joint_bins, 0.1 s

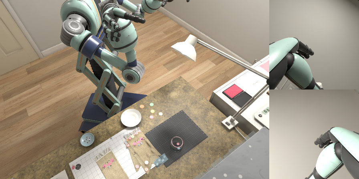R joints 59 12 -4 144 124 102 -116, 407 -410 711, 89 -45 -2, -42 -86 28, 96, tips 15 -12 123, 21 106 124, 4 106 125, -13 107 122. L joints 31 29 -20 126 58 -30 70, 511 44 554, 6 -100 5, -92 -8 -39, 96, tips 15 12 123, 21 -106 124, 4 -106 125, -13 -107 122. Torso joints 487. Camera 556 -892 1044, -20 58 -79, 97 21 -9

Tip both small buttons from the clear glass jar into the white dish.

128 128 128 128 128 128 128 255 128 128 128 128 128 128 128 128 128 128 128 128 128 128 128 128 128 128 128 255 128 128 128 128 128 128 128 128 128 128 128 128 128
